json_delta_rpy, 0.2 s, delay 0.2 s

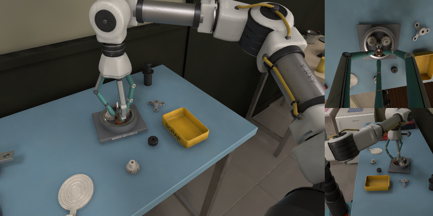R 564 -22 70, 0 0 -100, -59 -81 0, 30, tips 0 -22 200, 19 11 199, -19 11 200. Camera 56 133 521, 66 -40 -63, -49 -87 4

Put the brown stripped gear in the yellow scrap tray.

{"arm": {"position": {"x": 0.5, "y": -0.3, "z": -1.6}, "grip": 0.11, "thumb": {"thumb_x": 0.0, "thumb_y": 3.7, "thumb_z": 0.0}, "index": {"index_x": -2.0, "index_y": -1.0, "index_z": 0.0}, "middle": {"middle_x": 2.0, "middle_y": -1.0, "middle_z": 0.0}}}
